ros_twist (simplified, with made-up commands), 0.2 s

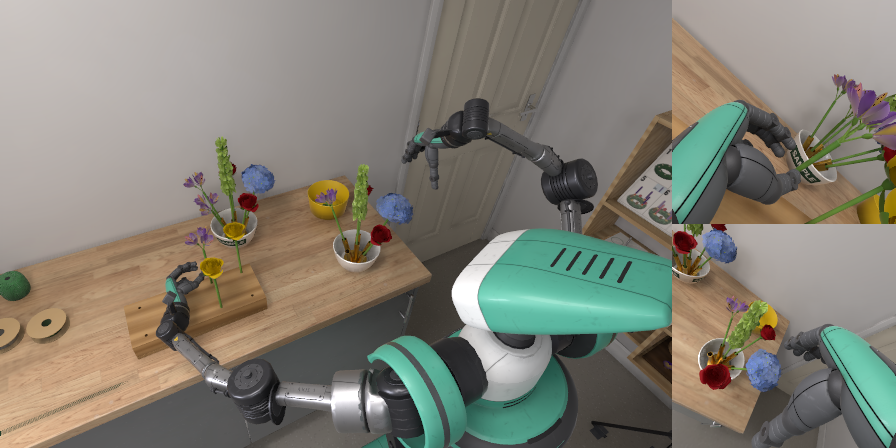R 437 -98 487, 0 0 -100, 100 0 0, 96, tips 15 -12 123, 21 106 124, 4 106 125, -13 107 122, -28 104 102. L 665 451 147, 52 -85 -13, -85 -52 2, 21, tips 15 -29 124, 24 -65 125, 6 -65 126, -10 -40 66, -22 -39 59. Base. Camera -185 508 1091, 62 -37 -69, -47 -88 5

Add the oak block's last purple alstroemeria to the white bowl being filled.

right_twist: {linear: {x: 0.000, y: 0.000, z: 0.000}, angular: {x: 0.00, y: 0.00, z: 0.00}}
right_gripper: {position: 0.096}
right_thumb: {thumb_x: 0.000, thumb_y: 0.000, thumb_z: 0.000}
right_index: {index_x: 0.000, index_y: 0.000, index_z: 0.000}
right_middle: {middle_x: 0.000, middle_y: 0.000, middle_z: 0.000}
right_ring: {ring_x: 0.000, ring_y: 0.000, ring_z: 0.000}
right_little: {little_x: 0.000, little_y: 0.000, little_z: 0.000}
left_twist: {linear: {x: 0.032, y: -0.073, z: -0.021}, angular: {x: 0.00, y: 0.00, z: 0.00}}
left_gripper: {position: 0.022}
left_thumb: {thumb_x: 0.000, thumb_y: 0.000, thumb_z: 0.000}
left_index: {index_x: 0.000, index_y: 0.000, index_z: 0.000}
left_middle: {middle_x: 0.000, middle_y: 0.000, middle_z: 0.000}
left_ring: {ring_x: 0.000, ring_y: 0.000, ring_z: 0.000}
left_little: {little_x: 0.000, little_y: 0.000, little_z: 0.000}
cmd_vel: {linear: {x: 0.000, y: 0.000}, angular: {z: 0.00}}
